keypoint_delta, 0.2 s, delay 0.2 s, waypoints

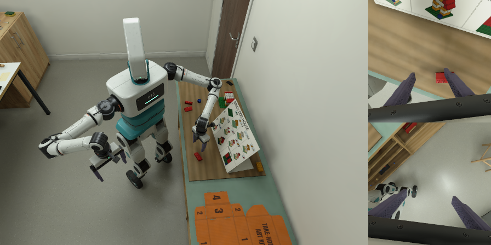R -328 1004 485, 0 100 0, -69 0 -72, 128. L 140 1267 804, -1 100 1, 59 2 -81, 81. Base. Camera 1336, 2 78 62, 100 -3 0

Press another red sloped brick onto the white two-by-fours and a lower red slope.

R500500500500500500500501500 L497519442494499492511502503 B500500500
